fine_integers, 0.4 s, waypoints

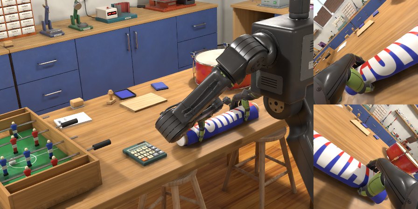R 386 -121 31, 13 0 -99, 99 1 13, 55, tips 16 11 125, 21 81 125, 4 81 125, -13 82 122, -27 80 109. L 388 149 29, 13 2 -99, -99 -1 -13, 51, tips 17 -8 124, 21 -75 125, 4 -75 125, -13 -77 122, -27 -78 109. Base. Camera -843 1207 851, 75 -54 -39, -60 -79 -6
38644,-12095,3120,21505,21668,1405,5507,1624,1088,12460,2150,8064,12500,434,8125,12504,-1279,8197,12166,-2680,7991,10893,38762,14920,2904,-21644,21332,-1198,5149,1706,-843,12416,2129,-7466,12533,385,-7518,12501,-1293,-7686,12176,-2734,-7823,10875,0,0,0

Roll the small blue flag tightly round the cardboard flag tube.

38644,-12095,3120,21552,21600,1432,4031,1612,2428,12318,2112,7484,12454,426,7868,12544,-1274,7978,12106,-2723,7855,10913,38762,14920,2904,-21514,21200,-1430,3713,1534,-2251,12337,2099,-6853,12442,388,-7192,12424,-1284,-7492,12094,-2772,-7530,10900,-10,-2,-1
